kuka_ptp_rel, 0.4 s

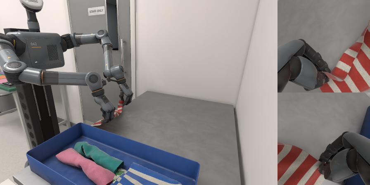R joints 58 27 -61 66 48 -69 50, 686 -80 864, -28 0 -96, 96 1 -28, 0, tips 17 46 120, 24 56 124, 6 56 124, -13 52 121. L joints 93 44 -122 87 79 -35 72, 646 150 858, -27 0 -96, -96 0 27, 0, tips 15 -42 122, 24 -53 124, 6 -54 125, -13 -48 121. Torso joints 690. Base. Camera 1188 -637 1260, -45 83 -32, 88 47 0

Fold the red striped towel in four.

R: PTP_REL {A1 0.23, A2 -0.41, A3 -0.10, A4 -0.86, A5 0.19, A6 0.23, A7 -0.31}
L: PTP_REL {A1 -0.26, A2 -0.28, A3 0.15, A4 -0.62, A5 0.49, A6 0.01, A7 -0.58}
L: GRIP(0.2)
